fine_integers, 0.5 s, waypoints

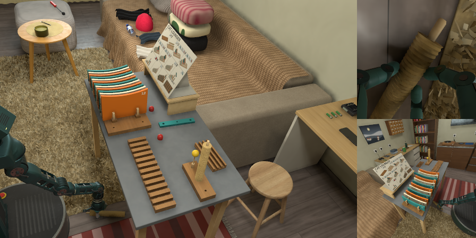R 470 23 37, 7 19 -98, 36 91 21, 36, tips 0 -38 154, 18 10 149, -18 10 149. Base. Camera 283 -1204 2014, 37 65 -66, 91 -41 11
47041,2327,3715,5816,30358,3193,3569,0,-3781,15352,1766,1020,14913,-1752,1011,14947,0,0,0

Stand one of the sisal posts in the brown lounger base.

47290,1774,14071,6154,30047,3591,2069,0,-288,13940,-381,-250,13525,452,-233,13466,0,-1,0
